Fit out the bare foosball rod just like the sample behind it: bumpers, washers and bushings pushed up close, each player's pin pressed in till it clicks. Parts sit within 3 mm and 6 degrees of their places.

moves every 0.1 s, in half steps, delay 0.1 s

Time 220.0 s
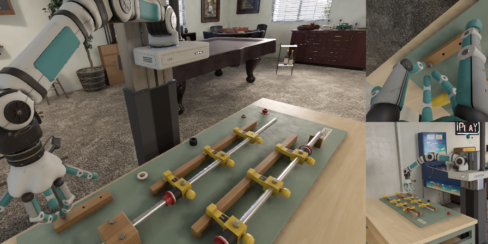C528 R421593329500600501567500426022t500481647i605466636m511516647r489516647l387463629e449487417

R506514508
R504514506
R502514504
R500512502
R500510502
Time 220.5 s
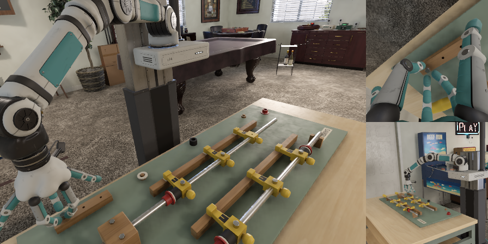C528 R422597330500600500567500426022t500481647i605466636m511516647r489516647l387463629e449489417

hold
hold
hold
Rt500504500i507497493m498497500r502497500
Rt500506500m497496500r503496500
Rt500506500m497496500r503496500
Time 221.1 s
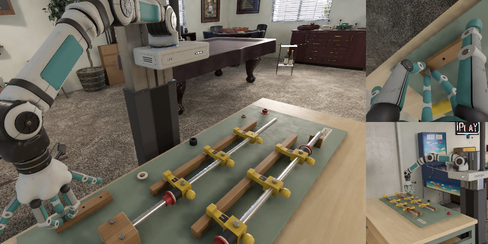C528 R421599330500600500567500426019t500483647i606465635m510514647r490515647l387463629e449490416

Rt500506500m497495500r503495500
Rt500506500m497495500r503495500
Rt500501499m499499499r503495499
Rt500504498m498497498r502497498l500500501
Rt500509495i503499498m495494496r504495496l503501503
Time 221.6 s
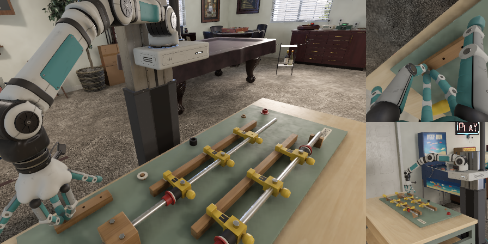C528 R421598330500600500567500426010t500487648i608465633m508511648r493510648l387463629e449490416

Rt500512493i499501501m494492494r505494494l506502505
Rt500509495i496502504m495493496r504495496l508503507
Ri494502505m495493495r505495496l507502506
Ri494502505l504501503
Ri495502504l502501502
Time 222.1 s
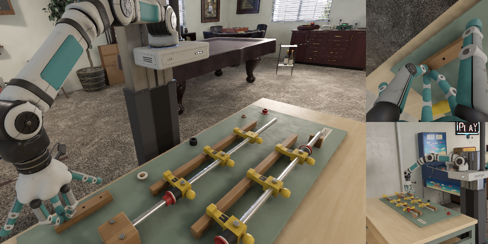C528 R421599330500600500567500426008t500489647i604466637m508511647r493510647l398467638e449490416

hold
hold
R500494504
R500488504
R500482502
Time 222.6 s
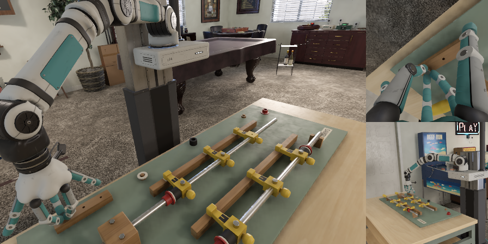C528 R421598330500600500567500426009t500489647i601468639m508511647r493510647l401468641e449490417

R502478504i499500501m495492496l500500499
R508470506
R514464509
R529464517
R545468528
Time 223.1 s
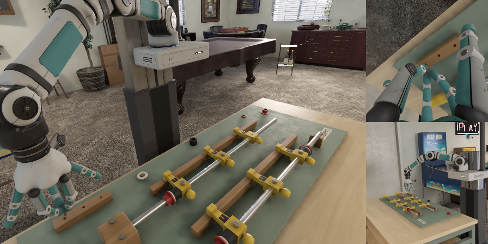C528 R423591331500600500567500426009t500489647i599468640m508511647r493510647l405469643e450483417

R562472537
R574478543
R586484548
R592488552t500509495m494491494r506494496
R596488554
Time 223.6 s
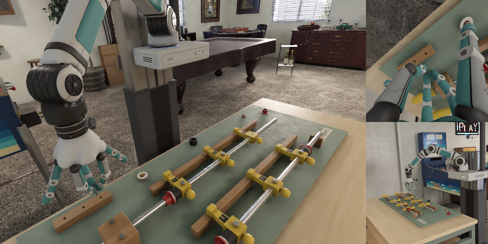C528 R442586341500600500567500426008t500489647i600468640m508511647r493510647l405470643e458465422

R596488554t500510494m493490493r507493495
R594490554t500511494
R594490554
R594490554
R594490552
